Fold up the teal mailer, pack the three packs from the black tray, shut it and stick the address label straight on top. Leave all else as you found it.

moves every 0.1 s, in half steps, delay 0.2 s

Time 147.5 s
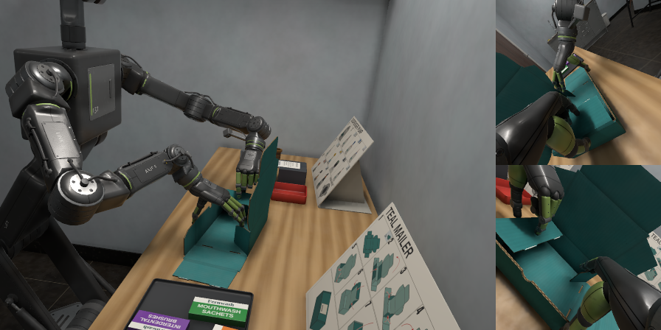C519 R492631504513599501599487500096t515481619i521608623m503613621r488614618l472610598e422589437 L507627549498600494524506597029t515484624i515422626m506456574r490459566l479461560e460576621

L499522507t500496500i500502500
Rt499501501 L501514506t500496500
Rr501495502 L501508506t500496500
L501506506t500496500
Rr500496502 L502506508t500495500
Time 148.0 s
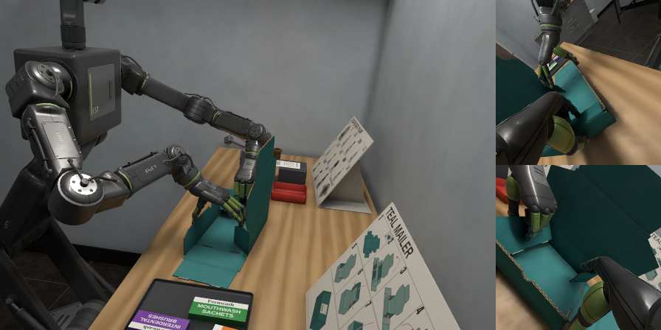C519 R491631504513599501599487500096t515481619i521609623m503613621r488612618l472610598e422589437 L507634551499600500528500596020t515477625i515427626m506457574r490459566l479461560e460577620

L500506509t500495500
L500504509t500495500
Rt500502500r500496502 L501504511t500496500
L502502512496498500500t500499500
L502502512488496502500t500494498i501511498m500501499r500500499l500499499
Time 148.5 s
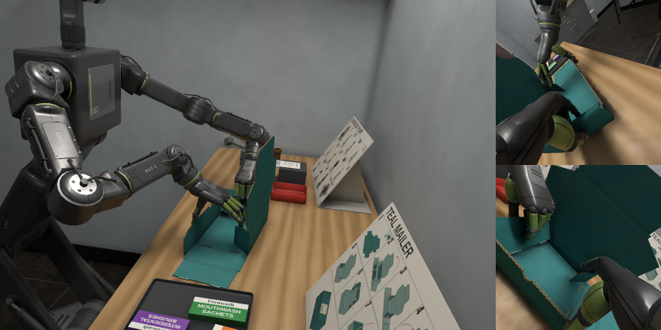C519 R491631504513599501599487500096t514481620i521609623m503613621r488613618l472610598e422589437 L507635552500600500528501596014t515470625i515426626m506456574r490459566l479461560e460578620

L501502511486494503500m500501498r500500498l500499498
Rt500499500r498496501 L501502511487494505500t500491498i501512498m500501498e492506511
L500502509485496506500t501489497m500501497r500500498l501500498e493506508
L500502509484496504500t501487496i501509498m500501497r500500498
Lt502485496m500501497l501500498
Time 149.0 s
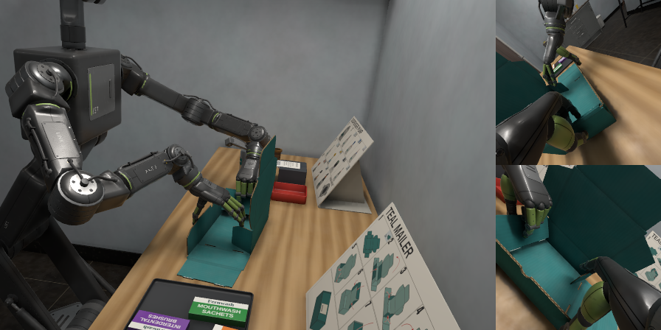C519 R491631504513599501599487501096t515482620i521609623m503613621r488613618l472610598e422589437 L508634553497599489524511596013t515471625i515431625m506455573r490459564l478460558e458579623

Lt502483495i501509498m500501498r500499498
Lt502482495i501510498m500501498
Lt502481494i501511497
Lt503480494i502512497m500501498r500500499l500499499
Rr499497502 Lt503480494i502512497
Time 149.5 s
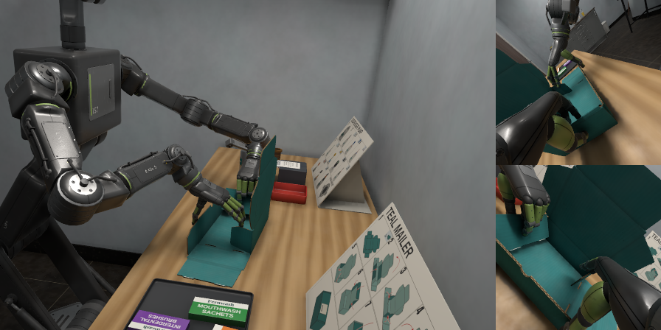C519 R491631504513599501599487501096t515482620i521609623m503613621r488613618l472610598e422589437 L508634554497599484523516596013t515471624i515433625m506453572r490459561l479460556e457580624

Lt503479493i502513496m500501498r500500499
Lt503478492i502513496l500500499
Rr499497501 Lt503477492i502514496m500501498r500499499
L500502504495498503500t503476492i502514496
L499498503487496505500t504476491i502514495r500500499
